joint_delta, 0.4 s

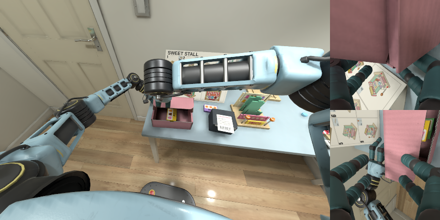R joints 112 4 -97 103 -108 82 96, 465 88 986, 62 6 -79, -78 -8 -62, 45, tips 19 -31 131, 19 30 131, -19 30 131, -19 -30 131. L joints 60 34 -65 57 -65 64 97, 603 128 799, 11 -76 -64, 1 65 -76, 40, tips 19 28 131, 19 -28 131, -19 -28 131, -19 28 131. Torso joints 615. Base. Head 12 51. Camera 129 17 1309, 61 13 -78, 21 -98 0

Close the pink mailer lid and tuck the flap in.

R483501452547450472555501t500500500i500500500m500500500r500500500 L500501500501500500501501t500501500i500500500m500500500r500500500 B500500500 E500500
